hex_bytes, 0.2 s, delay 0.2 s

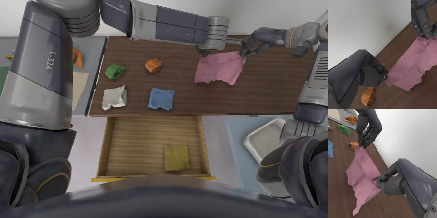R 334 392 455, -21 96 20, -69 -29 66, 0, tips 17 42 125, 22 49 125, 8 52 127, -13 47 121, -28 49 109. L 174 392 459, 6 98 20, -23 20 -95, 0, tips 14 -40 124, 21 -51 126, 4 -46 125, -12 -47 122, -27 -49 109. Base. Head 0 63. Camera 1413, 0 89 45, 100 0 0

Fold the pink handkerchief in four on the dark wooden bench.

7D38AD7A48047FF81CFFF8008008008008008008008008008008008008008008007A378B78C849807816FFF800800800800800800800800800800800800800800800800800800800800
